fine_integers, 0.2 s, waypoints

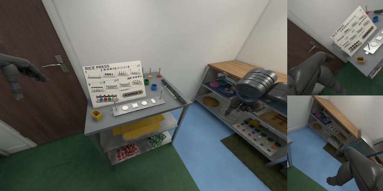R 412 -478 176, 0 0 -100, 34 -94 0, 68, tips 15 5 125, 23 88 126, 6 89 125, -10 40 66, -21 39 60. L 471 372 324, 0 0 -100, -100 0 0, 96, tips 15 12 123, 21 -106 124, 4 -106 125, -13 -107 122, -28 -104 102. Base. Head -6 33. Camera 133 -6 525, 78 -8 -62, -10 -100 1
41169,-47797,17596,30920,5455,33,6846,1505,526,12466,2338,8844,12566,603,8899,12534,-999,4017,6592,-2130,3910,6009,47102,37162,32395,22204,-22181,14,9600,1506,1201,12308,2108,-10565,12424,400,-10619,12530,-1252,-10691,12154,-2812,-10436,10222,0,0,0,-971,5677

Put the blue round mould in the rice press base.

41224,-47886,17509,30877,5533,11,6883,1517,504,12476,2335,8864,12565,602,8919,12536,-1010,4051,6593,-2131,3862,5970,47181,37048,32392,22216,-22197,2,9600,1507,1201,12308,2108,-10565,12424,400,-10619,12530,-1252,-10691,12154,-2812,-10436,10222,1560,-11486,2713,-973,5677
